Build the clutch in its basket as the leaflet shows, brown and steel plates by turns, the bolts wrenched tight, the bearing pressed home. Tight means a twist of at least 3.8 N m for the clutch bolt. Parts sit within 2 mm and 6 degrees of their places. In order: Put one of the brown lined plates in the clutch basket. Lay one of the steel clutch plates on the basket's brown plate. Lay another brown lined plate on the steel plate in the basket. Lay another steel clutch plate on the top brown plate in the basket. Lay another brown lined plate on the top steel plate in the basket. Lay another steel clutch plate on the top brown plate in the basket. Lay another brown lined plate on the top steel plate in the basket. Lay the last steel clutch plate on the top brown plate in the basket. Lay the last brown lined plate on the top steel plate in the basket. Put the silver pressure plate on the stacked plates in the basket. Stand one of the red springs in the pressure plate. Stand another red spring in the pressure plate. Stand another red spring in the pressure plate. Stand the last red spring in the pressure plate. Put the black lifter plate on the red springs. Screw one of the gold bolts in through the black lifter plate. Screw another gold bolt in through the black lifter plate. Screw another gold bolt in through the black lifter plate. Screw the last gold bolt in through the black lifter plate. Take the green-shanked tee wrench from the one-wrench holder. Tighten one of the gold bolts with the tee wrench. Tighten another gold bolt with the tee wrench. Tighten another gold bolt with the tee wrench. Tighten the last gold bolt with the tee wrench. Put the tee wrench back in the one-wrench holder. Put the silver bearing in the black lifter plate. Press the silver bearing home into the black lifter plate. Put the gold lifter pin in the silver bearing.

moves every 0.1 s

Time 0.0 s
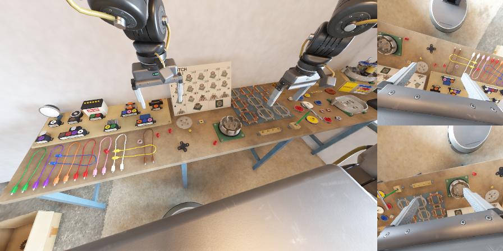C552 R595588348500600500404500473110e626499297 L478574331500600500404500473110e442479277 E485551

hold
B500500498
B500500492
B500500485
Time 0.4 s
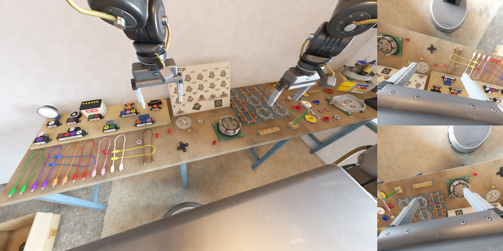C552 R595588348500600500404500473110e625499298 L478574331500600500404500473110e442479277 E485551

B500500477
R501500499 B500500469
R501500499 B500500461
R501500499 B500500456
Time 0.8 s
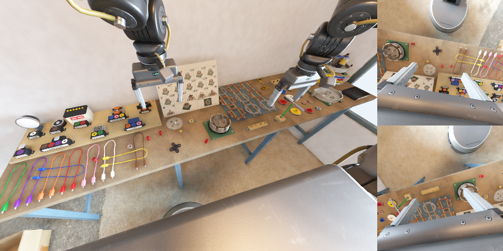C552 R595588348500600500404500473110e624499299 L478574331500600500404500473110e441479276 E485551

R501500499 B500500450
L501500500 B500500444
B500500438
R501500499 B500500434
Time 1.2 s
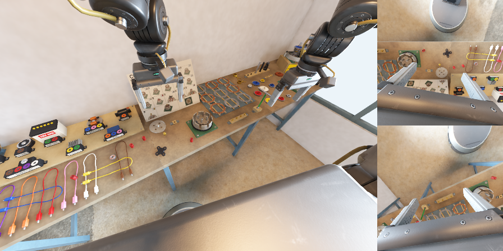C552 R595588348500600500404500473110e624500300 L478574331500600500404500473110e441479275 E485551

B500500429
B500500426
L500499499 B500500423
R500499499 B500500420
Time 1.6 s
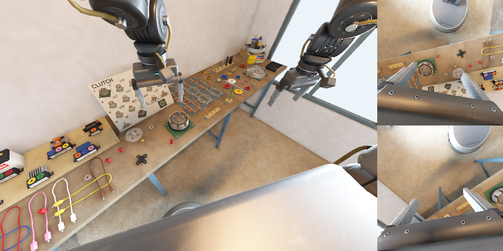C552 R595588348500600500404500473110e624500301 L478574331500600500404500473110e440479275 E485551

B500500417
B500500418
B500500416
B500500417
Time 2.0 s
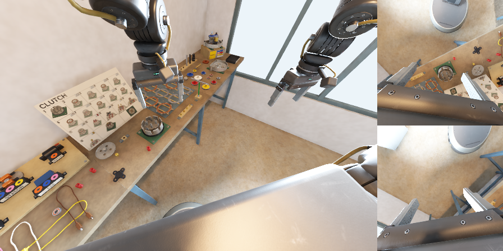C552 R595588348500600500404500473110e624500300 L478574331500600500404500473110e440479275 E485551

B500500419
B500500420
B500500422
B500500427
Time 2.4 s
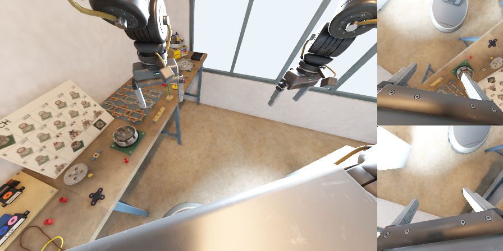C552 R595588348500600500404500473110e624500300 L478574331500600500404500473110e440479275 E485551

B500500430
B500500434
B500500439
R499500500 B500500446
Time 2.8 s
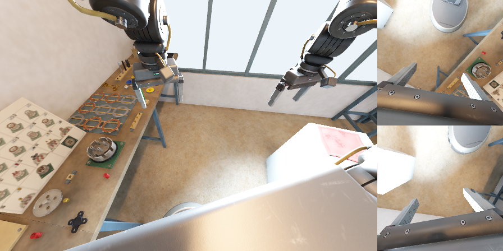C552 R595588348500600500404500473110e624500299 L478574331500600500404500473110e441479276 E485551

B500500451
B500500459
R499499501 B500500465
L498500499 B500500473
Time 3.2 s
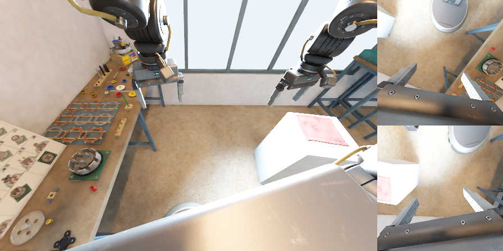C552 R595588348500600500404500473110e625500298 L478574331500600500404500473110e441479276 E485551

R498499500 B500500479
B500500487
R498500500 B500500494
L499500500
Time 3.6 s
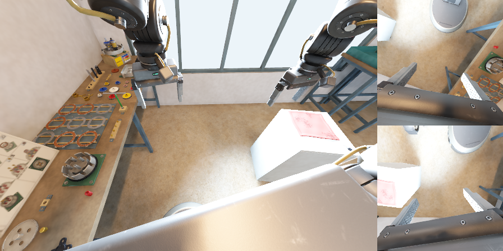C552 R595588348500600500404500473110e626499297 L478574331500600500404500473110e442479277 E485551

hold
hold
hold
hold
B502500500
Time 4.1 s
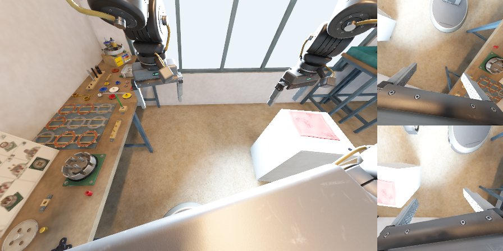C552 R595588348500600500404500473110e626499297 L478574331500600500404500473110e442479277 E485551

B507500500
B516500500
B525500500
B533500500
